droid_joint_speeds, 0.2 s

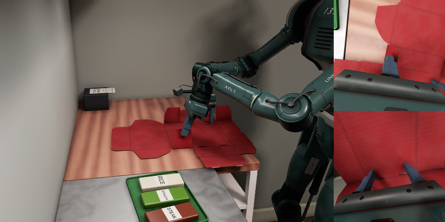R joints 40 26 -50 89 45 -98 -54, 468 -157 15, 0 -1 -100, 99 12 0, 80. L joints 48 10 -56 80 27 -90 56, 550 45 58, 35 3 -93, 9 -100 1, 0. Torso joints 490. Base. Camera 655 1067 508, -4 -94 -34, -100 4 0

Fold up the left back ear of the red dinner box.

[0.00, 0.00, 0.00, 0.00, 0.00, 0.00, 0.00, 0.27, -0.07, -0.23, -0.11, -0.41, -0.16, 0.30, 0.04, 1.00, 0.000, 0.000, 0.000, 0.00]
